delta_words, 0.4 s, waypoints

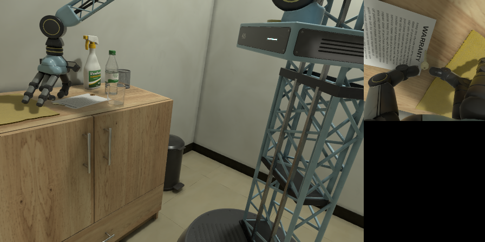R -479 326 993, -1 100 -1, -23 -2 -97, 21, tips 0 -24 158, 30 125 157, 0 21 160, -30 125 157. Camera 1150, 4 34 94, 99 -12 0

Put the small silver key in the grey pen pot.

R left 3 down 17 near 1t500500500i500500500m500500500r500500500
